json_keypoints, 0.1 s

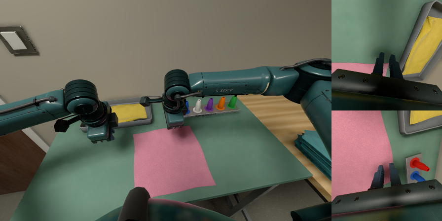R 452 -90 75, 28 2 -96, 96 2 28, 15. L 439 122 75, 28 0 -96, 96 1 28, 15. Base. Head -10 41. Camera 112 -15 448, 74 -13 -66, -18 -98 0
{"right": {"points": [417.8, -92.3, 190.4, 435.1, -90.6, 70.3, 468.9, -90.0, 80.4]}, "left": {"points": [405.3, 122.3, 190.0, 455.5, 122.1, 79.6, 422.0, 121.7, 69.9]}, "base": [0.0, 0.0, 0.000], "head": [-0.178, 0.721]}

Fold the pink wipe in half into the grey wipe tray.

{"right": {"points": [398.0, -128.2, 192.3, 399.1, -126.8, 71.0, 434.0, -125.9, 76.4]}, "left": {"points": [383.5, 87.0, 192.6, 419.4, 86.3, 76.8, 385.0, 85.9, 71.3]}}
